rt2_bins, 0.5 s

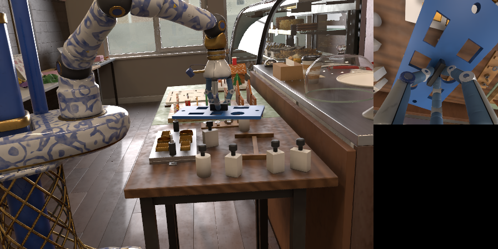R 460 -250 152, 0 0 -100, 71 70 0, 14, tips 0 -11 148, 14 10 148, -13 11 148. Base. Camera -132 -1203 411, 42 86 -27, 89 -46 -7

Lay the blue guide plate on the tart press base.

0 97 153 131 128 128 247 255 128 128 128 128 128 128 128 128 128 128 128 128
